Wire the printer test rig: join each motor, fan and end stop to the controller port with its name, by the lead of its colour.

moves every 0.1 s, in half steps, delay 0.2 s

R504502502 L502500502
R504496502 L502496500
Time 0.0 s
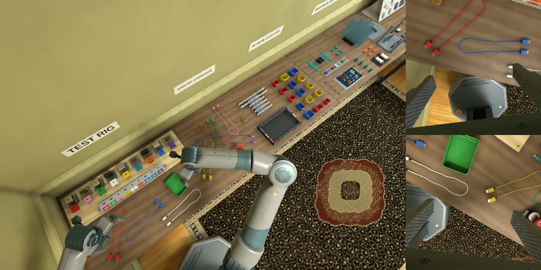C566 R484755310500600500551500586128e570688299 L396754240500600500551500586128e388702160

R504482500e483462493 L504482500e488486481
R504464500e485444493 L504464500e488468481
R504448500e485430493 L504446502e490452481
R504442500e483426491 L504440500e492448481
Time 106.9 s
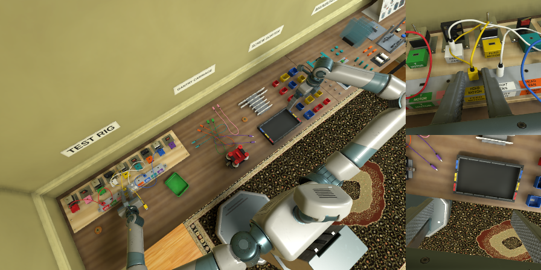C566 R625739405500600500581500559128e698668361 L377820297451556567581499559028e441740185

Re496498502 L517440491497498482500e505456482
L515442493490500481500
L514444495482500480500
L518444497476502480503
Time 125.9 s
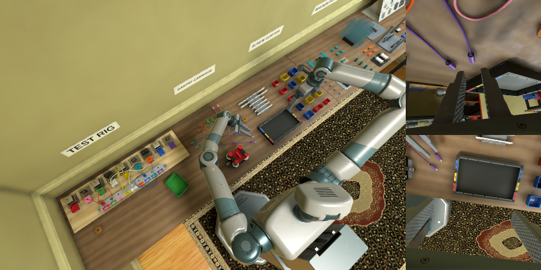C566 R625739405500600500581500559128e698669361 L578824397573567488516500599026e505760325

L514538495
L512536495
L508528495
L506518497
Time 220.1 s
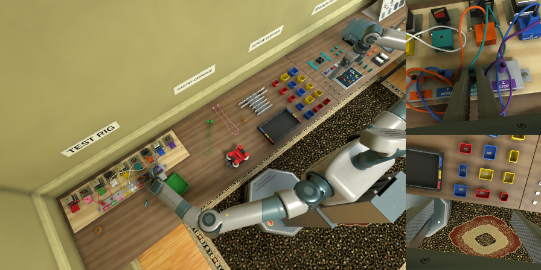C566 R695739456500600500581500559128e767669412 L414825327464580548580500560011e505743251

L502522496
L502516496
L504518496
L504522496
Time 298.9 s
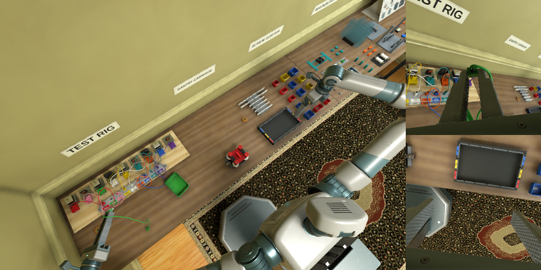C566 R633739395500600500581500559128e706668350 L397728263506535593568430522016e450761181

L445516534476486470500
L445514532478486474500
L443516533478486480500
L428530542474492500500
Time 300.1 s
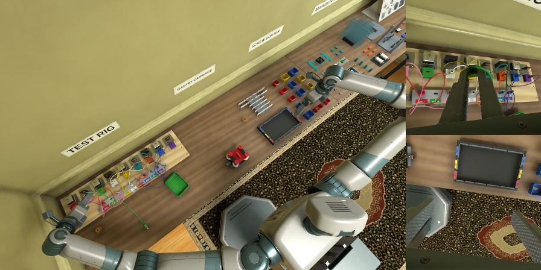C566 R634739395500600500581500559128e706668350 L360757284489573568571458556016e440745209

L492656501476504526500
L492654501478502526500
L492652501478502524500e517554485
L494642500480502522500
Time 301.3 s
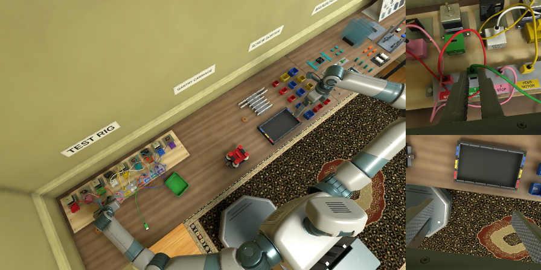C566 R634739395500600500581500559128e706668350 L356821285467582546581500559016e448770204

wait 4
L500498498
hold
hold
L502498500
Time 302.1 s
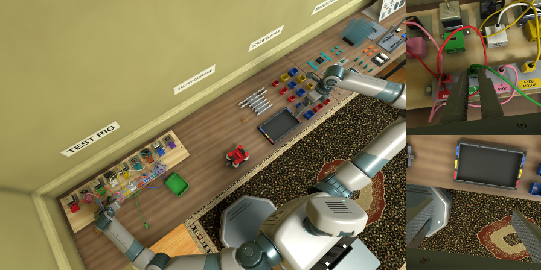C566 R634739395500600500581500559128e706668350 L355821285467582546581499559016e448770205

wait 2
L504504498500500502500
L504508498
L504514496
L502518496
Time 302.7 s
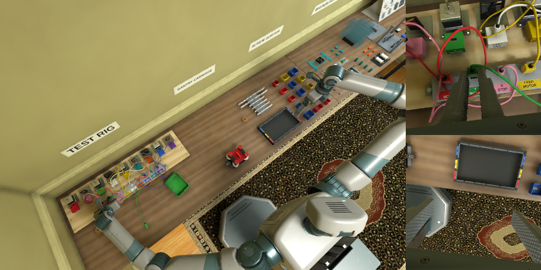C566 R634739395500600500581500559128e706668350 L356821285466582546581500559016e448770204

L502524496
L504526496
L506530497
L506532495
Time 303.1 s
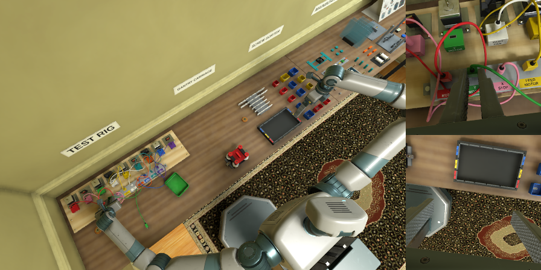C566 R634739395500600500581500559128e706668350 L356824285465581547581500559016e448771204

L506532495
hold
hold
hold
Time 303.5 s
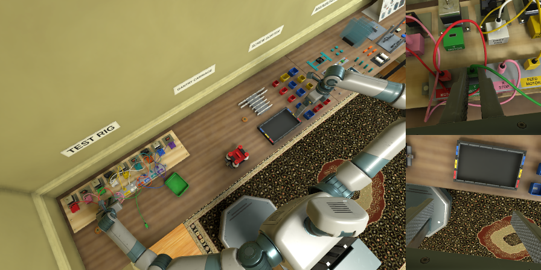C566 R634739395500600500581500559128e706668350 L356825285464580548580500559016e449772203

L504512498
L502502500
L502498500
L502496498498502498512
hold
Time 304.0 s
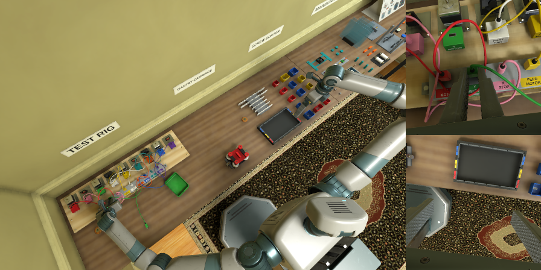C566 R634739395500600500581500559128e706668350 L356825285466582546581500559016e448772204

hold
hold
hold
L504494496
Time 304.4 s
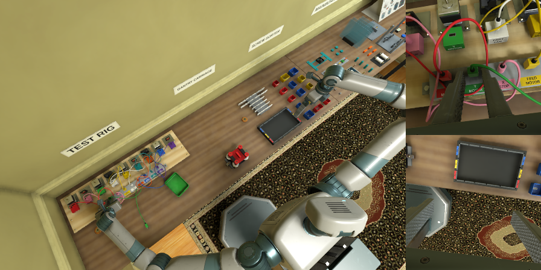C566 R634739394500600500581500559128e706668350 L356825285466582547581500559028e448771204

L509484493
L515464483500500502500
L520446476500500506500
L529428468499502514500
L535414465498504522500
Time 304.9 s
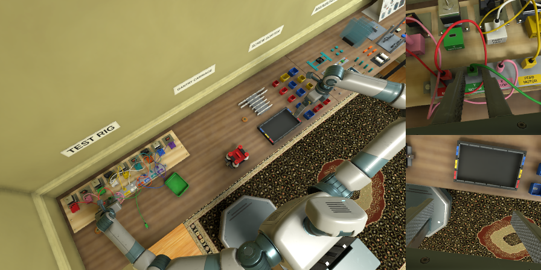C566 R633739395500600500581500559128e706668350 L357821283465582546581501559028e448769198

L539412461490510525500
L541418459480518524500
L540436455462530517500
L538456453447540508503
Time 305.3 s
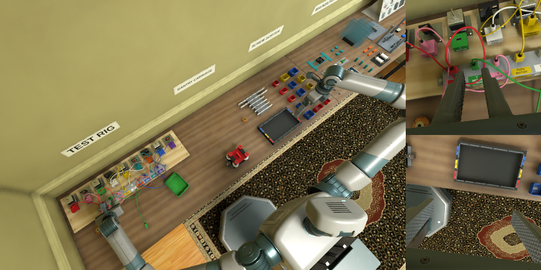C566 R634739394500600500581500559128e706668350 L362808278457578545581511557028e450764186

L534472451436548501500
L534480449430552492500
L540484451429550484500
L550484456432542474500
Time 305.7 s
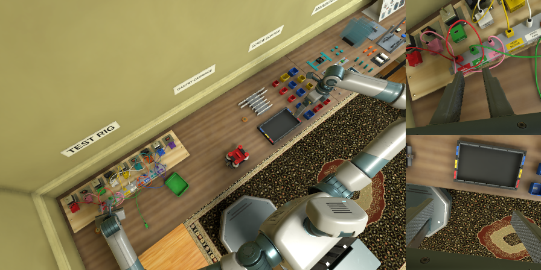C566 R634739395500600500581500559128e706668350 L369798270460586531590531531031e448755183

L569486466433524464500
L582488475435506459500e472474620
L577490486445494463500e479470607
L561490493458490472500e483456579
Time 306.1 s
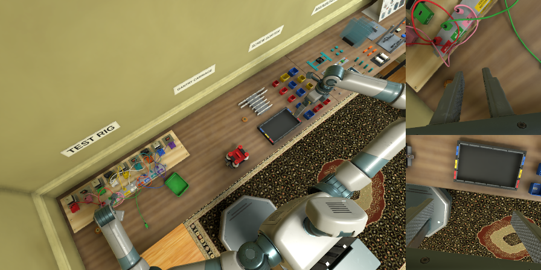C566 R634739395500600500581500559128e706668350 L377796261477597501597523495031e443752196

L549494494468490477500e485440559
L545496492472490480500e486428551
L545496492471490482500e490422547
L545496492469490481500e493428558
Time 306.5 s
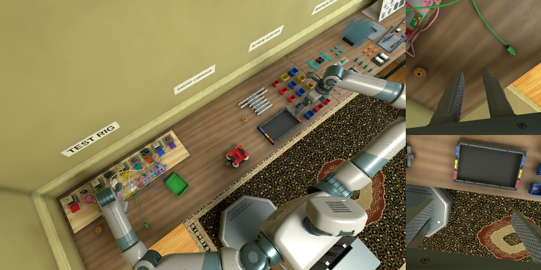C566 R634739395500600500581500559128e706668350 L390794260498595470600500495031e440742212

Re494496502 L547500490467488483500e497432564
Re492494501 L549500490465488483500e500438570
Re492494501 L549504488465488483500e504446575
Re494496502 L554524482463482489500e508470575
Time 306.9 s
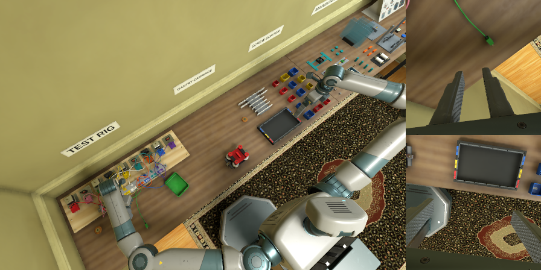C566 R634739395500600500581500559128e706668350 L398794259511587452599489503031e439730222

L556552477458476499500e510500571
L548586472461474511500e507530559
L534608473470474520500
L522612476480480520500
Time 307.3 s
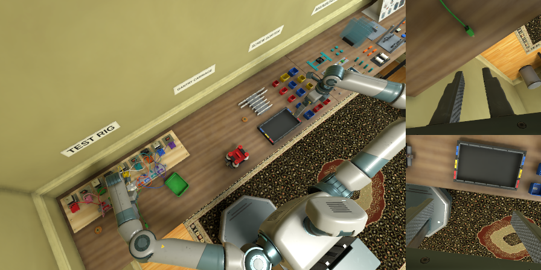C566 R634739395500600500581500559128e706668350 L406797256521575437598485515031e440726231

L513602483491488515500
L507578491
L502554496500498502500
L502530500
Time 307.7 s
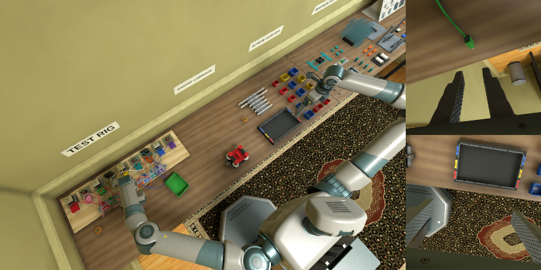C566 R634739395500600500581500559128e706668350 L411818252522567429595500530031e441738237

hold
hold
hold
hold
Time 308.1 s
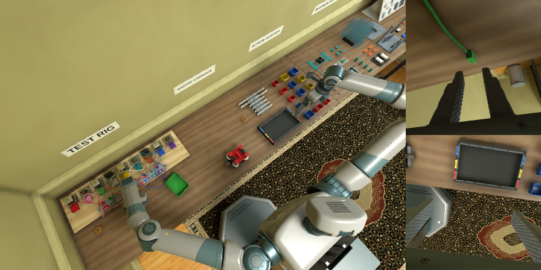C566 R634739395500600500581500559128e706668350 L411823252523567429595500530031e441740239

L500510494500502500500
L503520490502502502500
L503534484502504502500
L504540480504504502500
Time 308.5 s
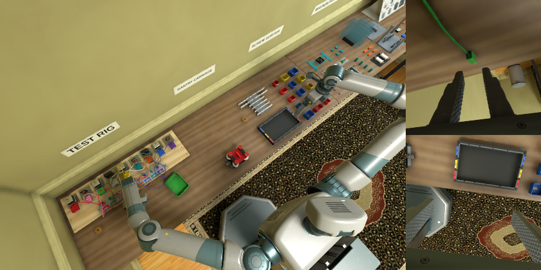C566 R634739395500600500581500559128e706668350 L411824252522567429596500529031e441741238

L505538482502504500500
L505532484e502506498
L505524490
L502516494
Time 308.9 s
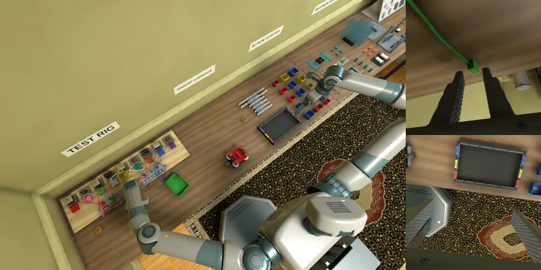C566 R634739395500600500581500559128e706668350 L412831249520568429596500527031e441743236

hold
L500504498502500500469
hold
hold
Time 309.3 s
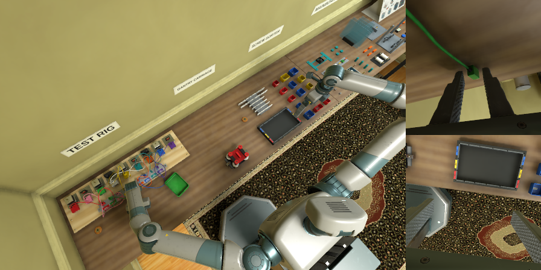C566 R634739395500600500581500559128e706668350 L412833248520568430596500527011e441744236

hold
L500500498
L502490498506500502500
L500476500512500505500
L494448503523500514500
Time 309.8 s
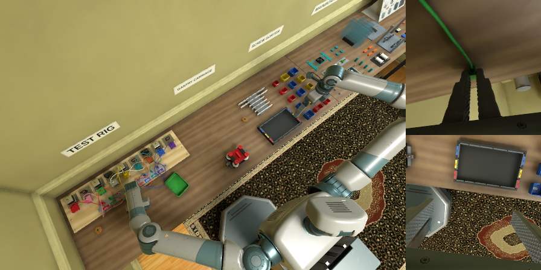C566 R634739395500600500581500559128e706668350 L412832248520569430596500527011e441743235

L487422511532498527500
L472396524536496545500
L459378537537492559500e500414398
L448372546537490567500e505426418
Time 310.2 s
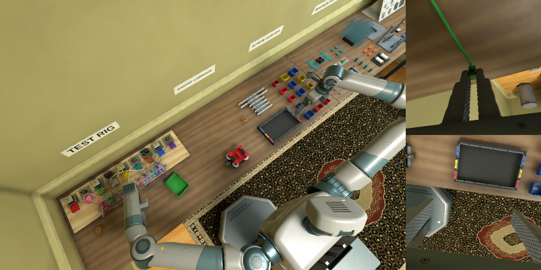C566 R634739395500600500581500559128e706668350 L410823250511580441596507528011e439735224

L448376548535488567500e507444434
L457400539528490554500e508460450
L468430527521492540500
L483462515512496521500
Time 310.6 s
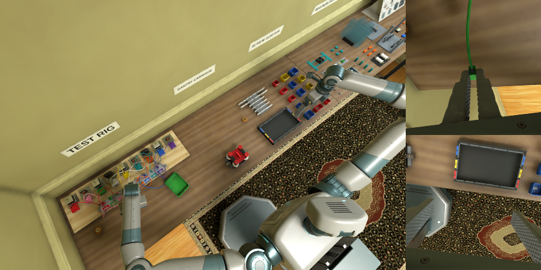C566 R634739395500600500581500559128e706668350 L400798258476589462583539540011e440720204

hold
hold
L500500498500500502500
hold
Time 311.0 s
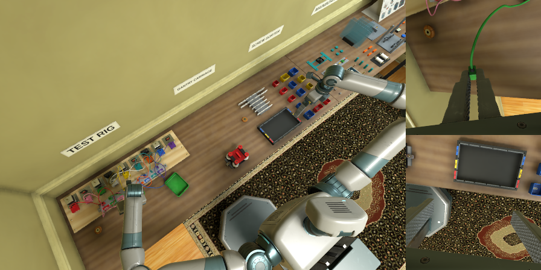C566 R634739395500600500581500559128e706668350 L398793260468589466578545543011e440719202

hold
hold
L502502498 B506506500
B516517500
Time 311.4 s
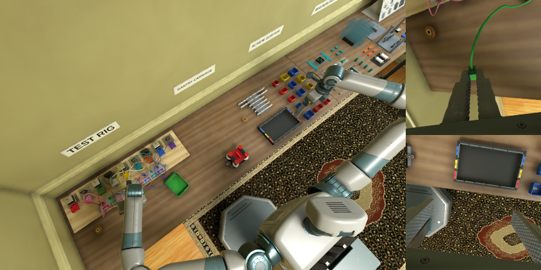C566 R634739395500600500581500559128e706668350 L398793260468588466578545543011e440719202

B527528500
B535535500
B539538501
L498504498500500498500 B537538501
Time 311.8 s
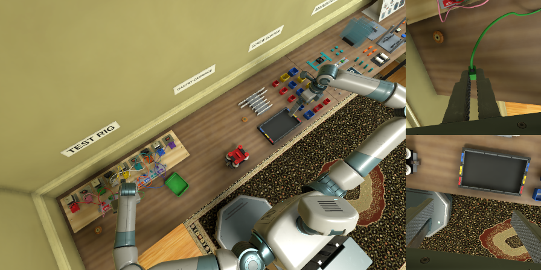C566 R619739397500600500581500559128e691668352 L383793263467588466578546543011e426719205

B532533500
B523524500
B513512500
L510492499
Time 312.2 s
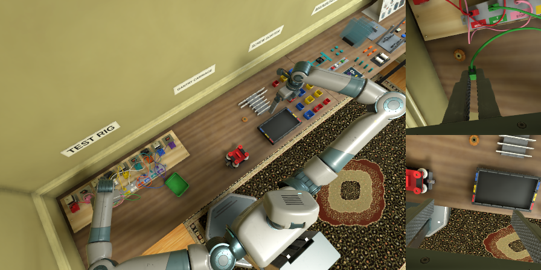C566 R597739400501600500581500559128e672668355 L362794265469589466578544543011e406719207

hold
hold
hold
L494508500500500500500
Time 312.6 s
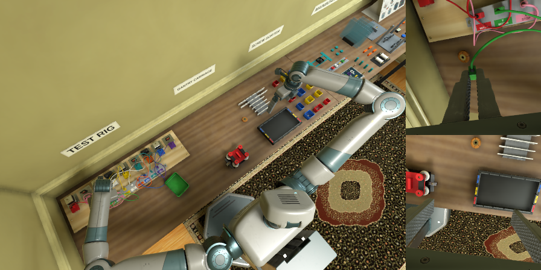C566 R599739400500600500581500559128e671668355 L363792266468588466578545543011e405719207

hold
hold
hold
hold
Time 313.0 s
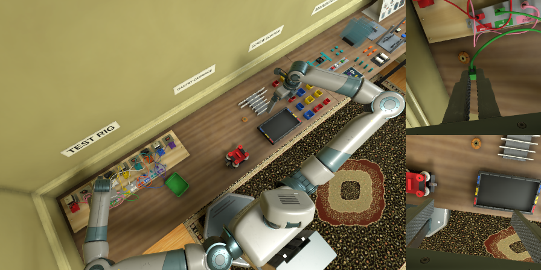C566 R597739400500600500581500559128e670668356 L361793266468588466578545543011e405719208

hold
hold
hold
L498502504502490504500
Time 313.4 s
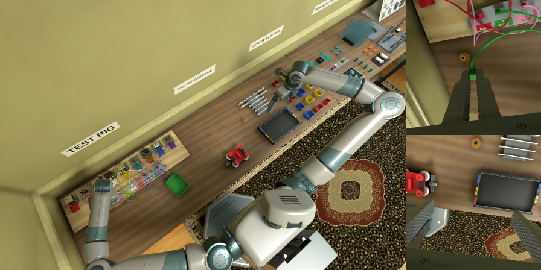C566 R598739400500600500581500559128e670668356 L362793266468588466578545543011e405719208

L493504511505478510500
L486508525508460519500
L479512534510444527500
L474516542513432533500
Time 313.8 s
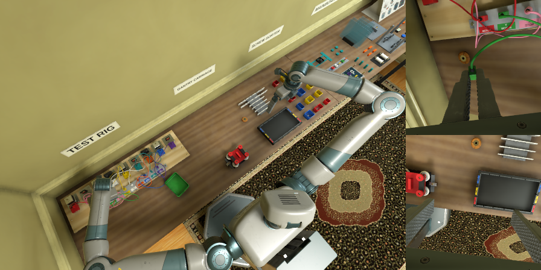C566 R598739400500600500581500559128e670668356 L360794268468588464570548554011e404719211

L470516546515428537500e497506588
L470516548517426542500
L470516548516426544500
L468516552520428548500
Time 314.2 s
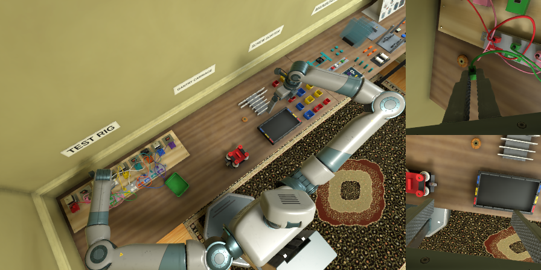C566 R598739400500600500581500559128e670668356 L355796276467584456528553580011e403721226

L461518555524432552500
L451522564533438557500
L442524569539444561500e513522567
L440530569543452562500
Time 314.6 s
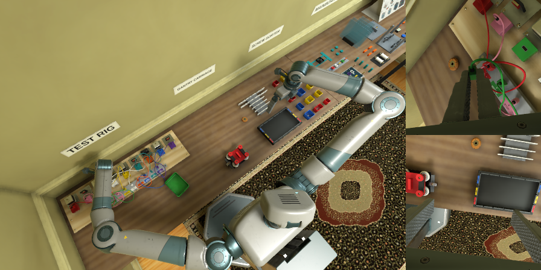C566 R598739400500600500581500559128e670668355 L348800286462579452476541588011e404725241

L445536564542460556500
L460550547531472541500
L475562530520484526500
L489572515511494513500
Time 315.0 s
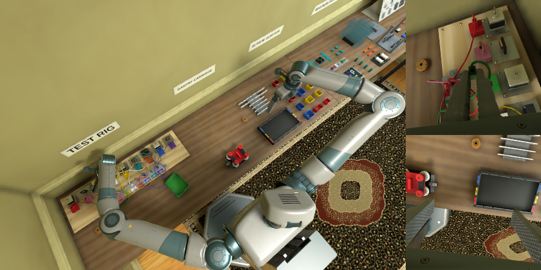C566 R598739400500600500581500559128e670668355 L338806297448574458444507582011e407731251

L496572504
L500560498
L502542498
L502522498
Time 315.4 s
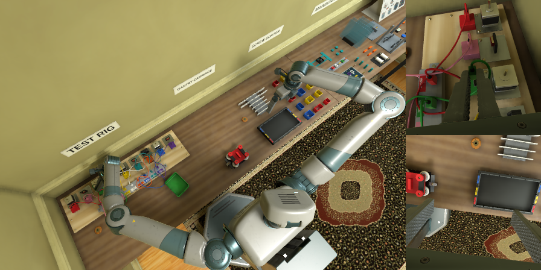C566 R598739400500600500581500559128e670668355 L337818299445573460441500581011e408739254

L502510498
hold
L500502498
Le503492508
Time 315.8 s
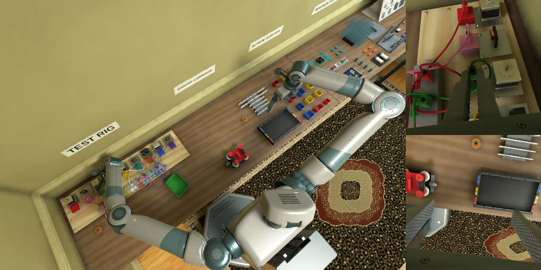C566 R598739400500600500581500559128e670668355 L337821299445573460441500581011e408741255

hold
hold
hold
hold
hold
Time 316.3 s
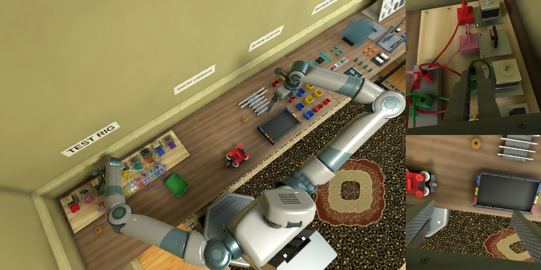C566 R598739400500600500581500559128e670668356 L337821299445573460441500581011e408740255

hold
hold
L500502498
hold
L500502498
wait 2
L502502498502498502500
L504506498504498504500
L504512498
L504518496
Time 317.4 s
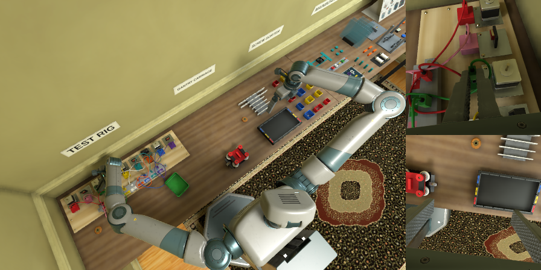C566 R598739400500600500581500559128e670668356 L337821299445573460441499581011e408740255

L502524496
L504526494
L504532494
L505536492
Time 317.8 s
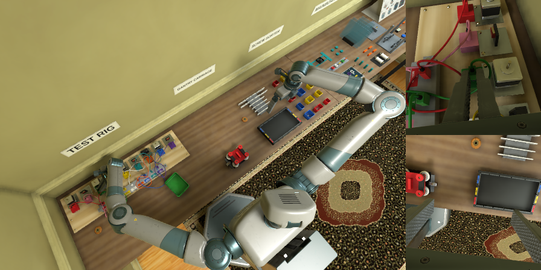C566 R598739400500600500581500559128e670668356 L337823299443572460441497580011e408741255

hold
L503532492
hold
hold
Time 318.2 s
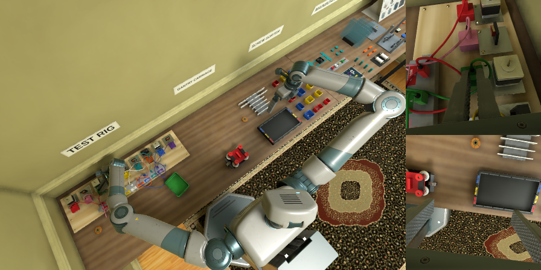C566 R598739400500600500581500559128e670668356 L337825299442571460441497581011e409743256

L500514496
L500504498
L500502498
L500500498502500496512
hold
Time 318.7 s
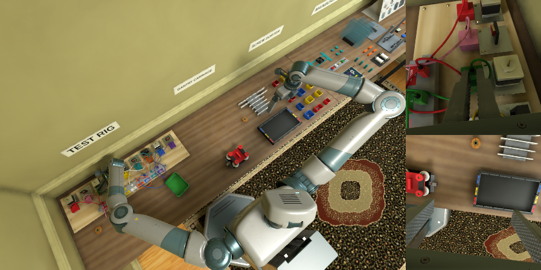C566 R598739401500600500581500559128e670668356 L337825299444572460441498581011e409743255

hold
hold
hold
hold
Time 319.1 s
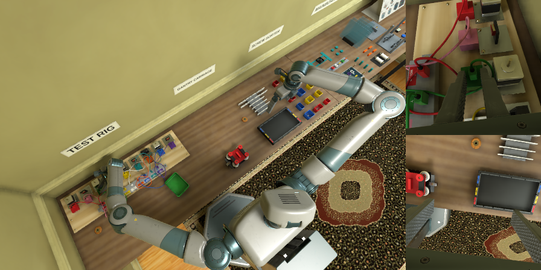C566 R598739400500600500581500559128e670668356 L337825300444573461441498581023e409742255

L502500498
L504492500
L506482502
L510464505
L513446507
L517424509e494450498
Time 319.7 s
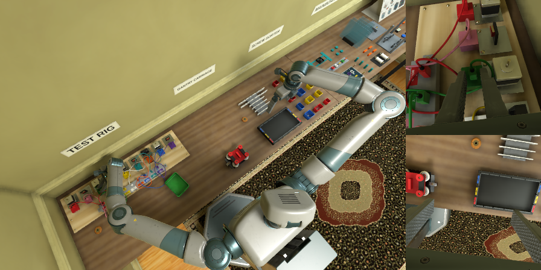C566 R598739400500600500581500559128e670668356 L338822300444573461441498581023e408741255

L517406509
L524396506500502498500
L532394499500506496508
L553404488500514494500
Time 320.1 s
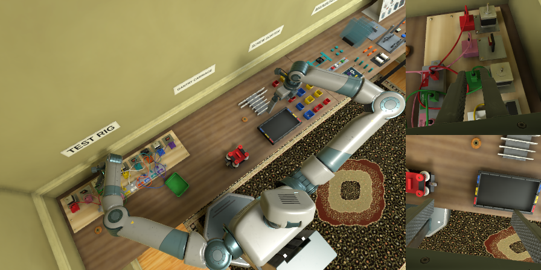C566 R598739400500600500581500559128e670668355 L341806302444573462441497581023e407731251

L576416478501522490515
L601428468501530488500e488448405
L615434463501536486507e492450399
L624438460501540488500
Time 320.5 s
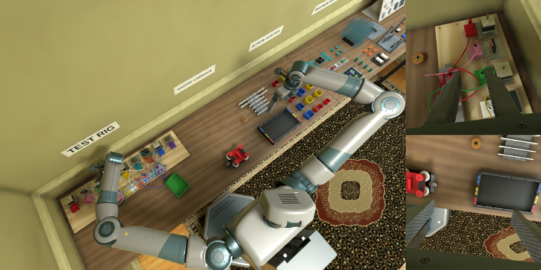C566 R598739400500600500581500559128e670668355 L353790299443576469452499588039e404721237

L628442460501542488506
L628442458501544490500
L626442460501544492506
L622444460500542494500e510476429
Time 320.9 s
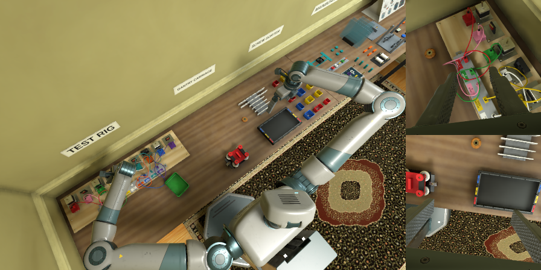C566 R598739400500600500581500559128e670668355 L375778293442580486477500597052e404716218

L615448463500538494500
L593460470500530496500
L566474479500522498500
L537488489500512498500
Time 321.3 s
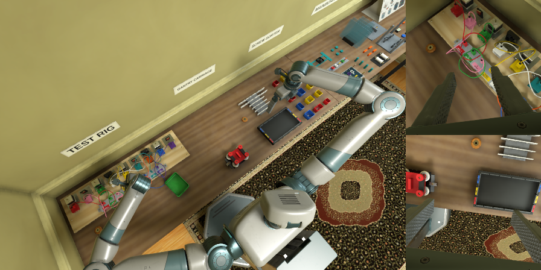C566 R598739400500600500581500559128e670668356 L394769287442581500499500600058e405713208

L516496495
hold
hold
hold
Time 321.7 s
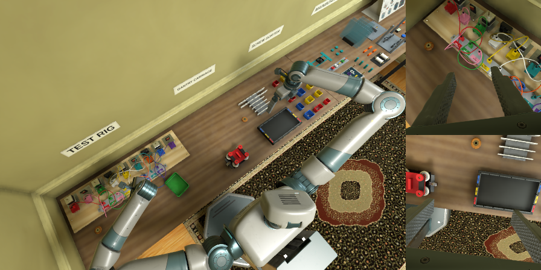C566 R598739400500600500581500559128e670668356 L400766285443582504506500600058e406712204

hold
hold
L500502498
hold
